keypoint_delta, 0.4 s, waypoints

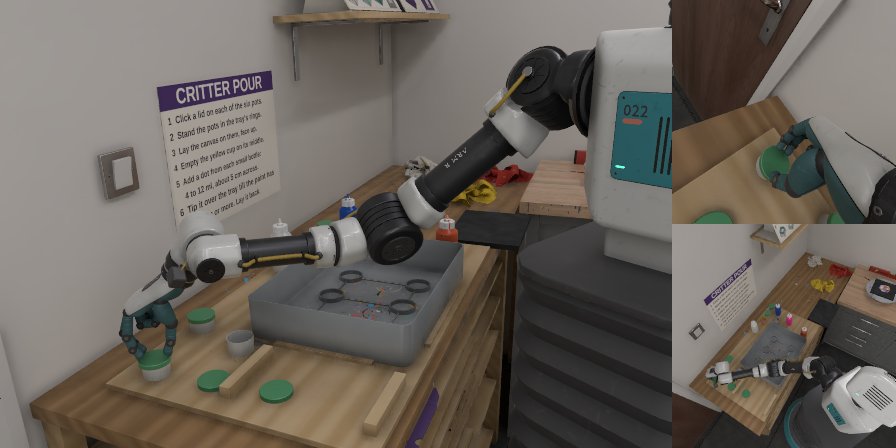R -340 504 874, 0 100 0, -100 0 0, 31, tips 15 23 125, 24 69 126, 6 70 125, -10 40 66, -22 39 59. Base. Camera 568, -1 32 95, 100 4 0

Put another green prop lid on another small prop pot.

R502519500t500500500i500501500m500500500r500500500l500500501 B500500500
